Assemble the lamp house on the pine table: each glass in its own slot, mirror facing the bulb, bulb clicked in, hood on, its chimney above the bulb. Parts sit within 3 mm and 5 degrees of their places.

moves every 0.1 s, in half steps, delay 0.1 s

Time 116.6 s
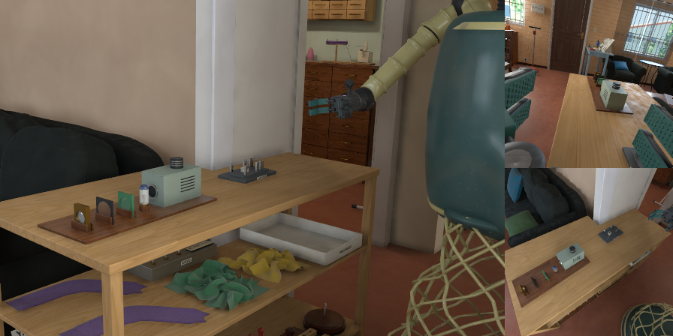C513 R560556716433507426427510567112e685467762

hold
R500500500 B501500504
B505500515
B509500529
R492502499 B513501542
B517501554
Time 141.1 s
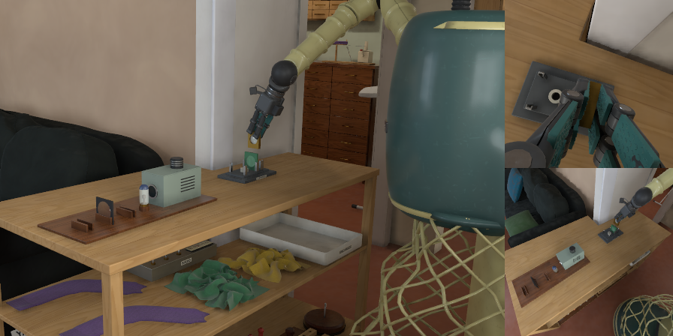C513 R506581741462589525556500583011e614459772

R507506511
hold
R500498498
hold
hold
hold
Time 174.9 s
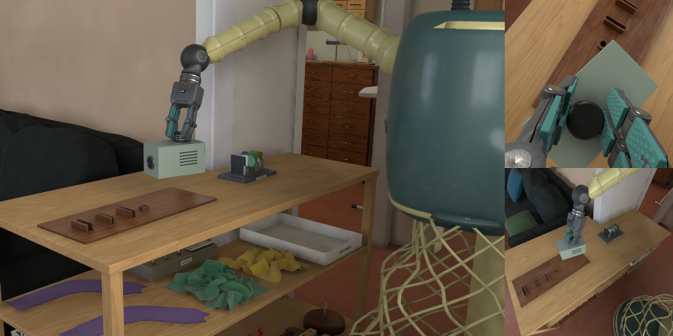C513 R452568659480591463412500547037e554466749

R549482548500572500500e562386467
R549484548500572500500
R549486546502570498500
R547486546502568498500
R547486546502568498500
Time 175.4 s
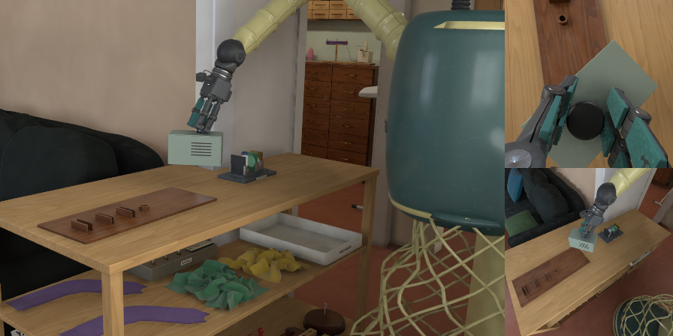C513 R464564671462590480455501589037e566441738

R549488546502568498500e520386347
R547488546502568498500e512400332
R547488546502568498500e507422338
R549490548502570498500e506444352
R552492551502574500500e504462369
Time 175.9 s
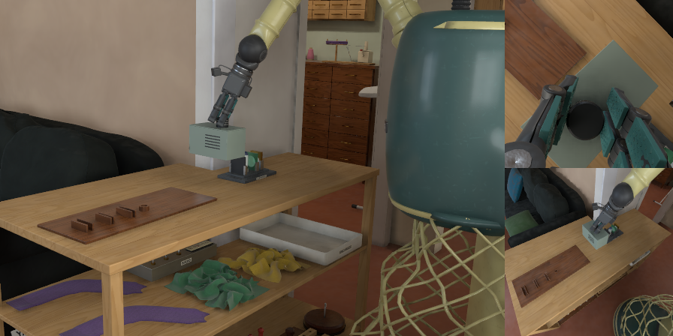C513 R479561685459591509524501597037e573410692

R553494549502574500500e500476395
R553494549502574498500e499486421
R552496551502574498500e496494445
R552498551500574498500e496498465
R555498549500576498500e493500477
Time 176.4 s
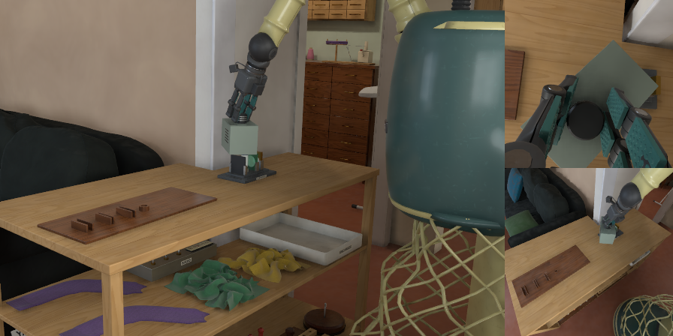C513 R494560700475591534581501559037e574406674

R557498547500576498500
R558500551500570498500
R560504554500564498500
R553506547500544498500
R540506535502522498500
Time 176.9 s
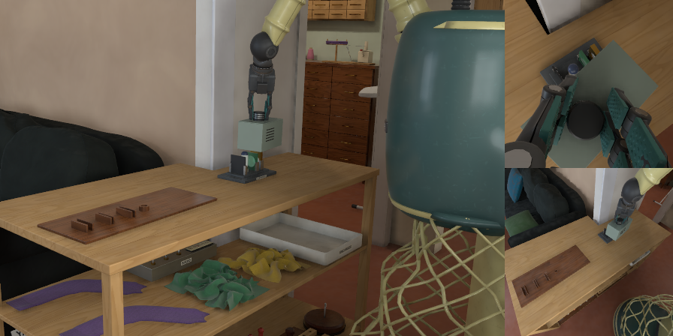C513 R508560713499591541600501502037e574406674

R524504519
R507500505
R500498500500500498500
hold
R498500500
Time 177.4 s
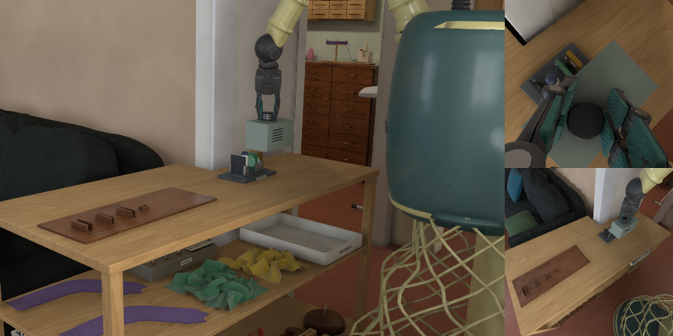C513 R514561718503591542600500492037e574406674

R483500510
R463500524
R447506538
R440512545
R440522543
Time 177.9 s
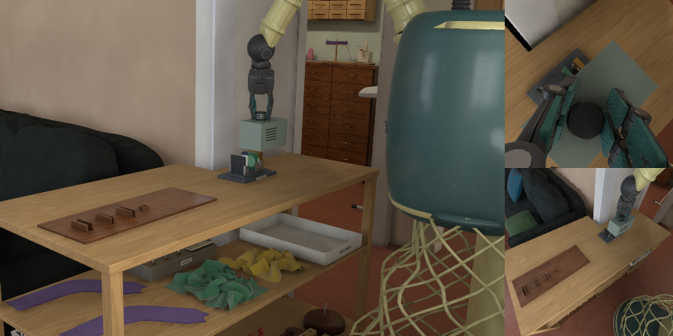C513 R507562723504591541600499492037e570409680

R445536536502500500500
R465554522
R485570508500500500500
R498570500
R500560498e445536475
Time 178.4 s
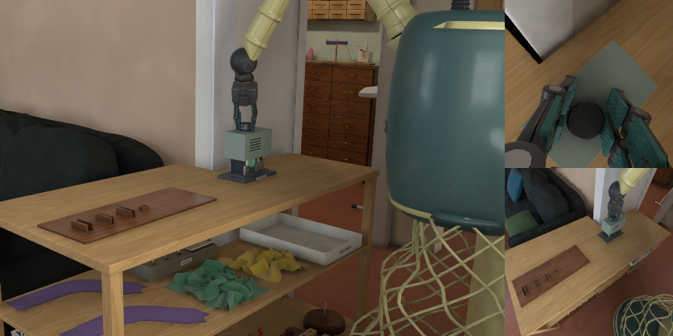C513 R495574731505591541600499491037e555420686

R500544496e458528477
R500530496e473520489
R502520498e481516494
R502518500e485514494
R500512500e491510495
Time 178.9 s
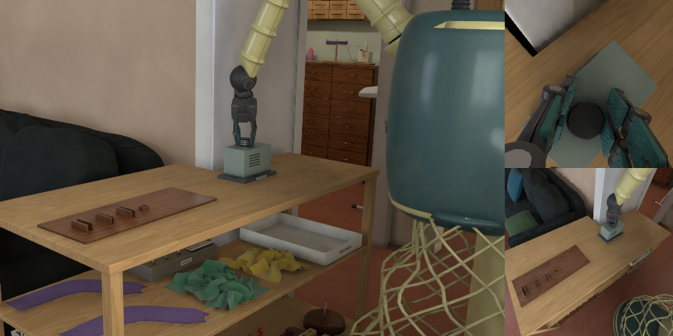C513 R496587731505591541600499491037e543427682

Re496504498
hold
hold
R500504500500500500521
hold
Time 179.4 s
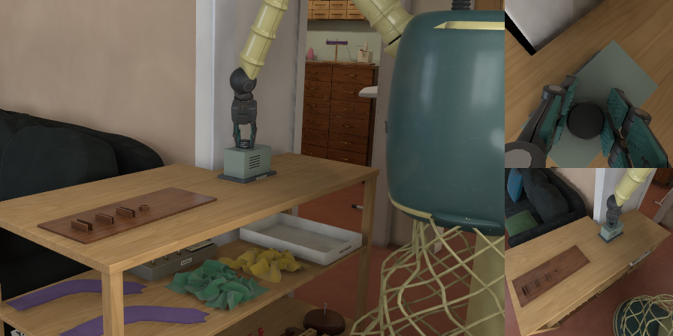C513 R496588731505591541600499492037e543428682

R500502500
hold
hold
hold
hold
R500476498500500500532
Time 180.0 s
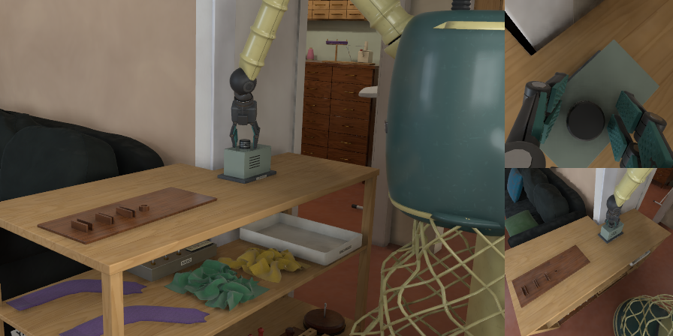C513 R496588731505591541600499492058e543428682

R502448496
R515420492
R528410485
R547416475
R560434467
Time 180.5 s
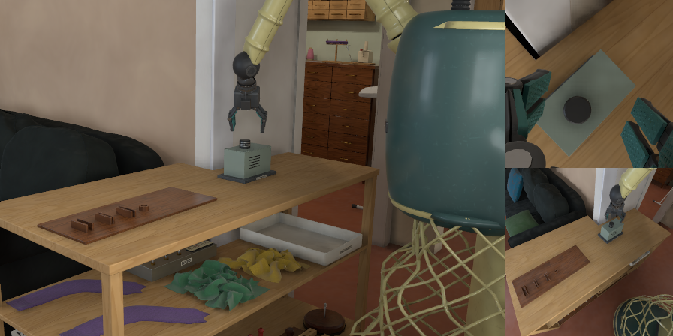C513 R500571729504591541600499492090e561414682

R558458469
R545476475
R524492487
hold
hold
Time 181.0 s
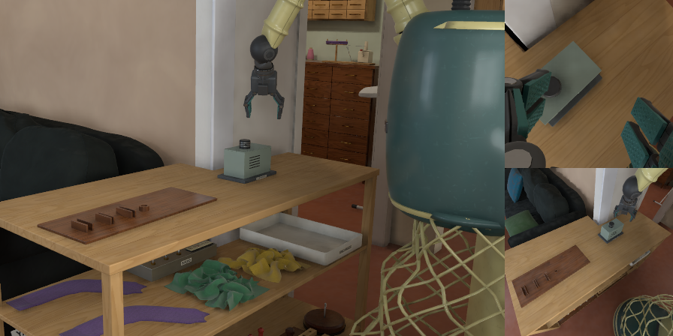C513 R511562723504591542600499492090e571408678

hold
hold
hold
hold
hold
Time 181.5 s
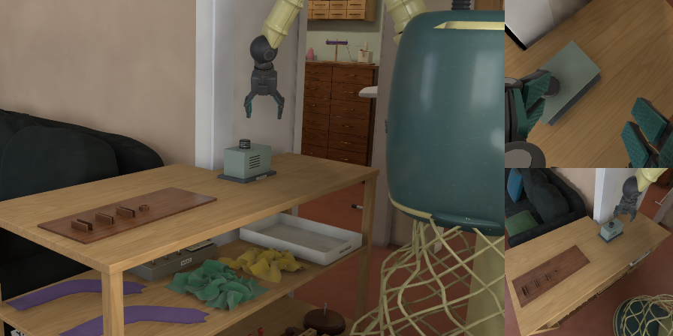C513 R511562723505591542600499492090e571408678

hold
hold
hold
hold
hold
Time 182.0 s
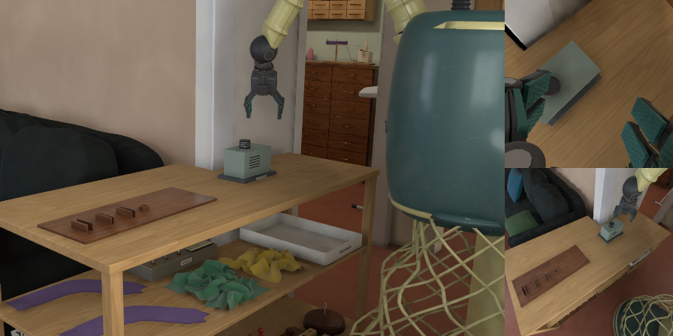C513 R511562723505591542600499492090e571408678

done
